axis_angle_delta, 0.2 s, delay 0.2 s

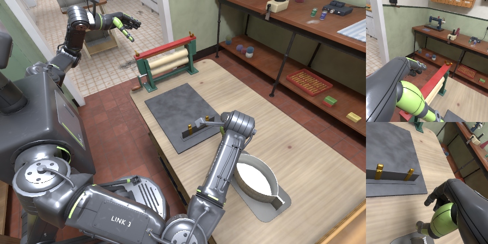R 551 -206 121, -1 5 -100, 61 79 4, 22, tips 15 19 125, 15 70 126, 6 43 74, -10 40 66, -21 39 60. L 454 338 349, 65 -35 -67, -59 -79 -16, 96, tips 15 12 123, 21 -106 124, 4 -106 125, -13 -107 122, -28 -104 102. Base. Camera 255 -518 691, 26 60 -76, 87 -49 -9

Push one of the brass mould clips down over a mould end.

right position: -3.0 5.7 -0.4; rotation: -0.19 -0.47 0.86 17.4; gripper: 0.2; thumb: 0.1 1.2 -0.2; index: 0.1 -1.2 -0.2; middle: 0.0 0.0 -0.1; ring: 0.0 0.1 -0.1; little: 0.0 0.0 -0.1
left position: 0.0 0.0 0.0; rotation: -0.03 -1.00 -0.03 0.1
base: 0.0 0.0 0.0
